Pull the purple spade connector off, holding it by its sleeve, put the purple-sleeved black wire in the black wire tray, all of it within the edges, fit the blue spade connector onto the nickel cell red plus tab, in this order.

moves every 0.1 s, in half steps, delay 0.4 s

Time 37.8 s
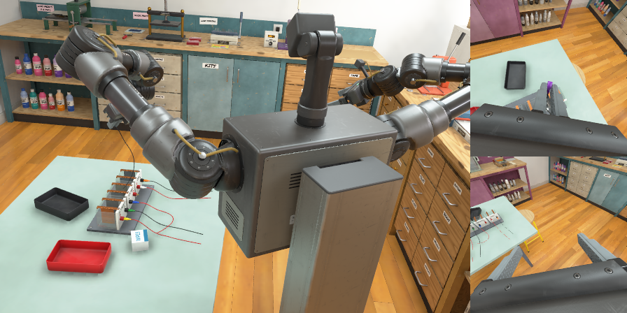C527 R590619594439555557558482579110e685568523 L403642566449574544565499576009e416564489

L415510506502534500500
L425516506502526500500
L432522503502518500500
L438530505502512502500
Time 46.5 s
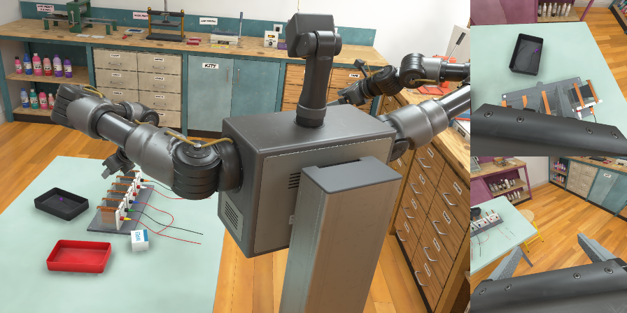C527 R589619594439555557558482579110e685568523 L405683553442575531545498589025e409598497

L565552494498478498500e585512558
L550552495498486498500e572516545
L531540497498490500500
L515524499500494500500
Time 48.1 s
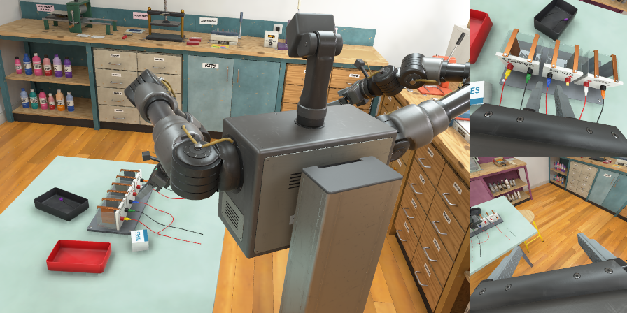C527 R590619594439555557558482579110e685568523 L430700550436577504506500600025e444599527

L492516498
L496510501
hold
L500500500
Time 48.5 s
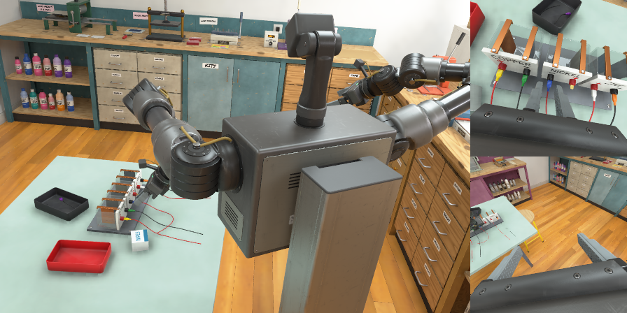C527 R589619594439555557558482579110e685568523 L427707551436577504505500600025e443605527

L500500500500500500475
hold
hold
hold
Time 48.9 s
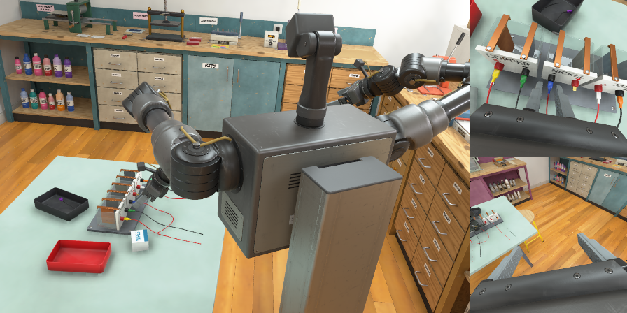C527 R589619594439555557558482579110e685568523 L426709551436577504505500600025e443607527

hold
hold
L511500496
L523500497
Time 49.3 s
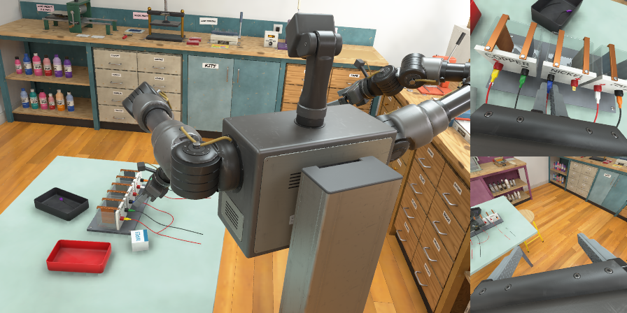C527 R589619594439555557558482579110e685568523 L426709551436577504506500600009e443607527

L533500497
L543500499
L541500517
L522498538
L501500549e523500509
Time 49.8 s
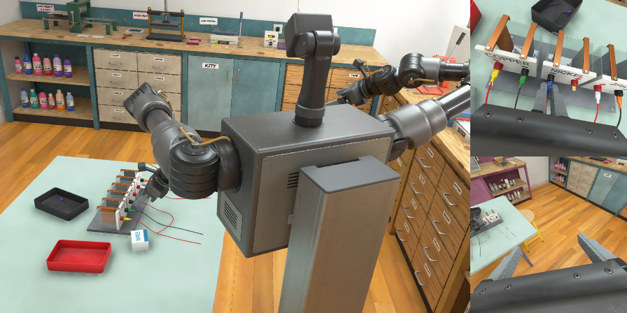C527 R588619594439555557558482579110e685568523 L426710551435576504505500600009e444608527

L495502550
L490502537
L489500520
L490498506
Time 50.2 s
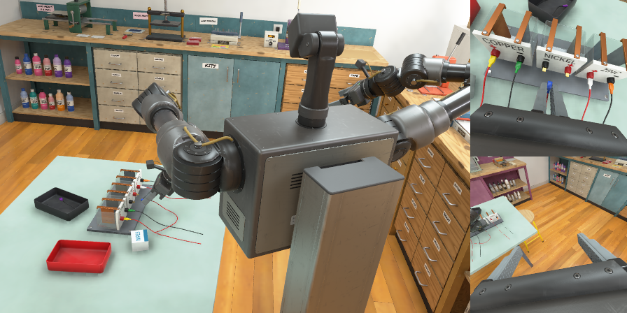C527 R590619593439554557558482579110e685568523 L433709556436577503505500600009e448609529

hold
hold
L498500502
hold
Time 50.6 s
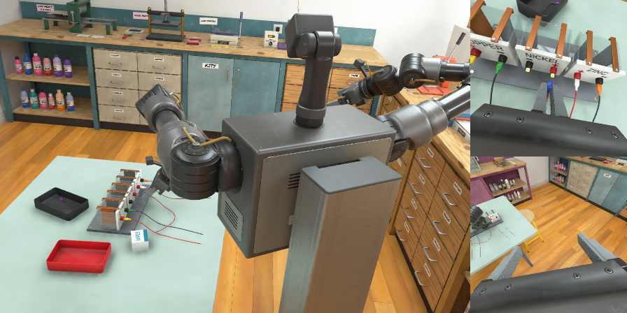C527 R589619594439555557558482579110e685568523 L430710562436577503505500600009e451609531

hold
hold
hold
L498500502
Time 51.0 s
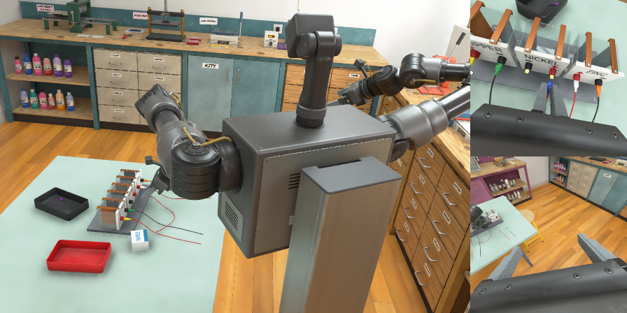C527 R589619594439555557558482579110e685569523 L430710563436577504505500600009e451609530

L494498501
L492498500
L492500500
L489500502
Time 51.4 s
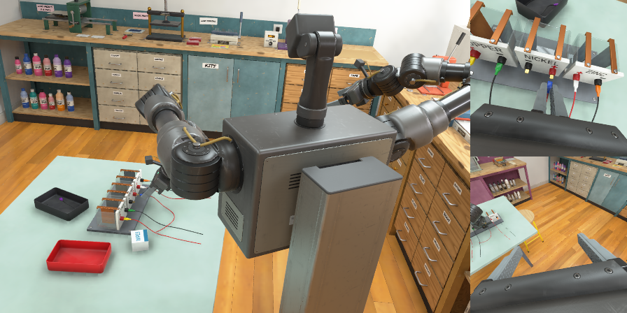C527 R590619594439555557558482579110e685569523 L430709563436577504505500600009e451609530

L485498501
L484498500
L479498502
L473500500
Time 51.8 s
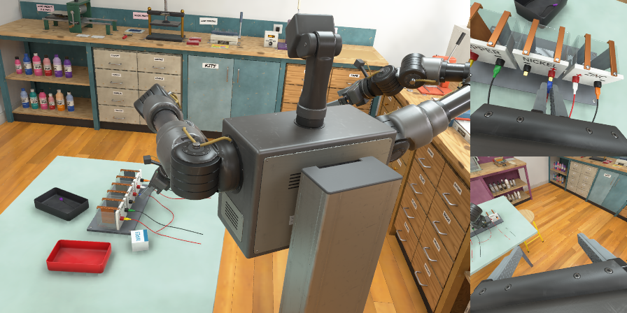C527 R589619594439555557558482579110e685569523 L429709563437577504506500600009e450609530

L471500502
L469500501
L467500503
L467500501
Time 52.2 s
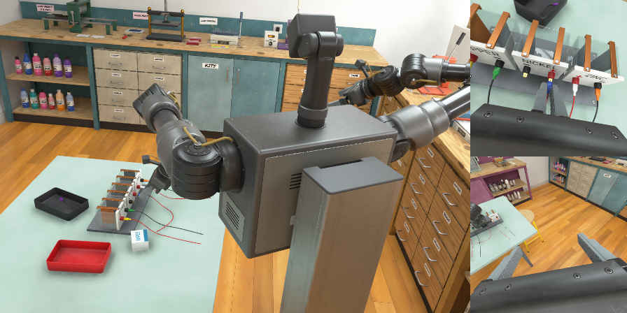C527 R590619593439555557558482579110e685569523 L428709563438578503506500600009e449609530

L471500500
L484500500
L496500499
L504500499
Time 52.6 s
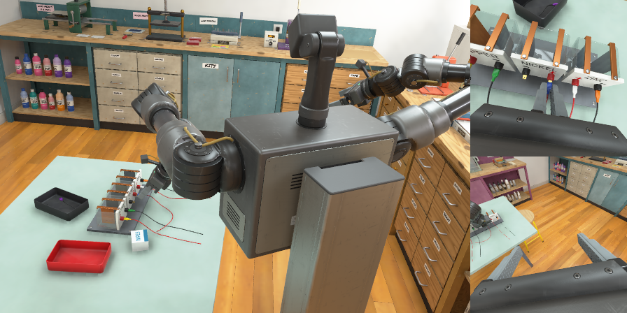C527 R591619593439554557558482579110e685569523 L427709563438579503506500600009e447609529

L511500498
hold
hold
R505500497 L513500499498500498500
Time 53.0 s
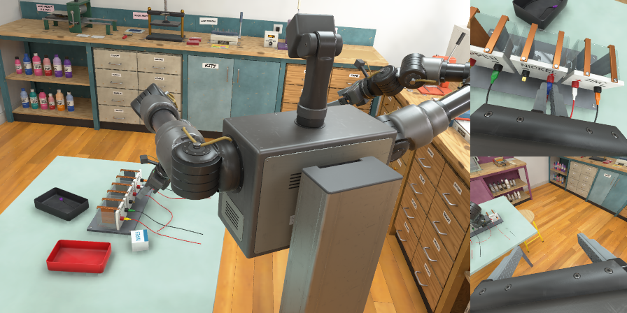C527 R589619594439555557558482579110e685569523 L426709563437577504506500600009e448609529

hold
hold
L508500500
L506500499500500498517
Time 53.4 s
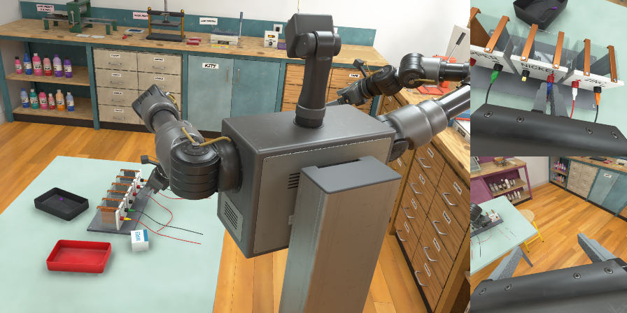C527 R589619594439555557558482579110e685569523 L426709563436577504505500600009e449609530

R502500500 L504500499
L502498498
hold
L500498498
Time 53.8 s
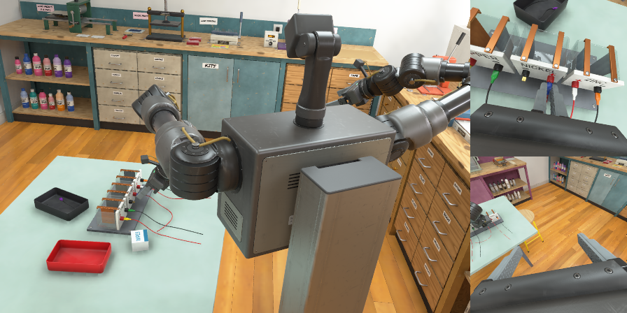C527 R589619593439555557558482579110e685569523 L426709563436577503505500600009e449610530

L504486499
L513470499
L519456498500500500503
L525448497500500500509e512456503
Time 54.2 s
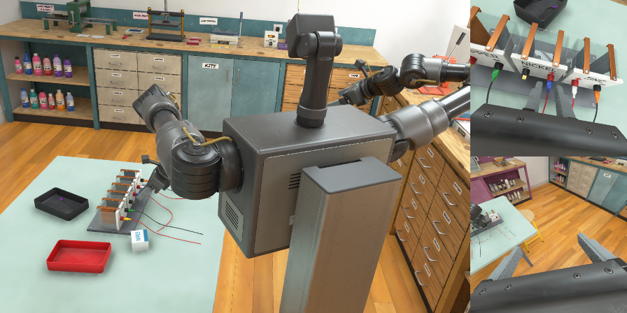C527 R590619594439555557558482579110e685569523 L427709563436577504505500600026e449609530

L533438499e514446501
L539430498498500500507e522444503
L541428499e531430501
L540434497500500500503e537430500
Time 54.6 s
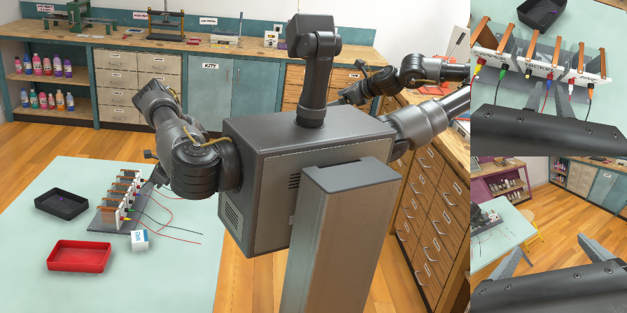C527 R590619594439555557558482579110e685569523 L430702563436577504506500600032e449605530

L531446497e531446499
L523462499e525464499
L510480500e516480500
hold
